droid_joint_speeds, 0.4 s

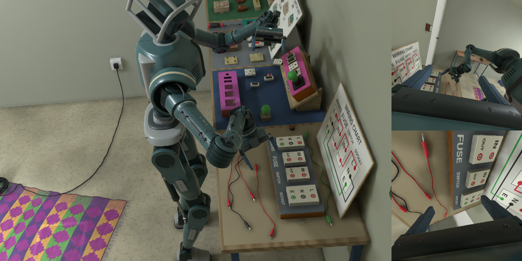R joints 77 63 -108 136 35 -93 -19, 369 -300 960, 41 -39 -82, 91 24 34, 110. L joints 42 30 -21 102 -59 75 -42, 431 59 1230, -15 -99 -7, -98 14 14, 110. Torso joints 487. Base. Camera 200 -1568 2320, -5 73 -68, 100 -2 -9

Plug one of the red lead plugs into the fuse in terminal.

[0.34, -0.16, -0.48, 0.03, 0.31, -0.37, 0.03, 0.00, 0.00, 0.00, 0.00, 0.00, 0.00, 0.00, 0.00, 0.00, -0.002, 0.000, 0.000, 0.000]
